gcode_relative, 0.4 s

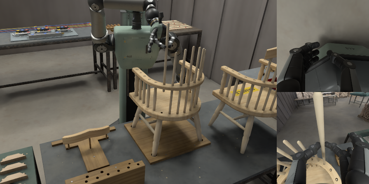R 606 74 1221, 91 14 -38, 15 -99 0, 7, tips 0 -14 144, 23 77 145, 0 11 147, -23 78 145. L -140 295 212, 0 -2 -100, 100 1 0, 20, tips 0 20 145, 23 -18 146, 0 -18 146, -23 -18 146. Base. Camera 1656 -192 1566, -87 12 -48, 12 99 3

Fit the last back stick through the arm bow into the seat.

T1 G91 G1 X-1.1 Y2.9 Z-76.3 A-0.9 B-0.6 C0.0 S0.0
T2 G91 G1 X0.0 Y0.0 Z0.0 A0.0 B0.0 C0.0 S20.3
